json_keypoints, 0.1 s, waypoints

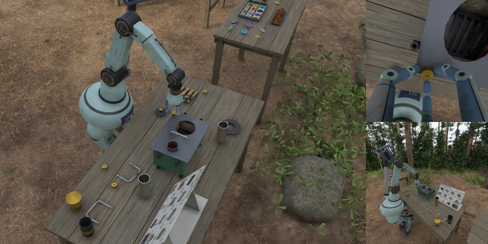R 363 -30 192, 0 0 -100, -25 -97 0, 35, tips 0 -26 147, 22 13 146, -22 13 146. Base. Camera 955 -1329 1575, -27 65 -71, 90 42 5
{"arm": {"points": [363.0, -30.3, 312.2, 369.8, -3.4, 192.2, 356.1, -57.0, 192.2], "thumb": [0.0, -25.7, 146.5], "index": [21.9, 13.1, 146.4], "middle": [-22.3, 13.0, 146.3]}, "base": [0.0, 0.0, 0.000]}

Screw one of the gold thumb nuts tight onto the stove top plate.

{"arm": {"points": [362.8, -30.2, 312.3, 369.7, -3.9, 192.3, 355.8, -56.2, 192.3], "thumb": [0.0, -23.2, 146.5], "index": [19.8, 11.6, 146.4], "middle": [-20.4, 12.0, 146.3]}, "base": [-0.1, 0.0, 0.000]}
